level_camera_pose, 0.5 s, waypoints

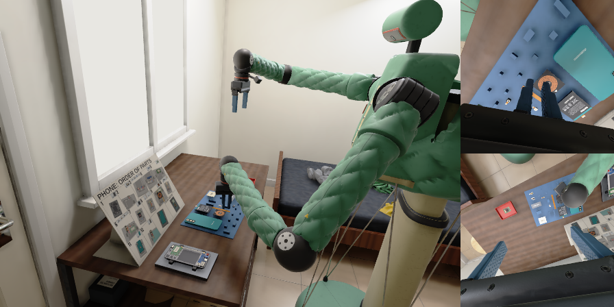R 57 216 1156, 0 100 0, -41 0 -91, 110. L 22 655 1014, 0 100 -1, -99 0 -15, 15. Camera 720, 2 36 93, 100 -6 0
R514554539500600500459500409110 L505664503500600499401500485015

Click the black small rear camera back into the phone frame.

L514668523500600500403500522015
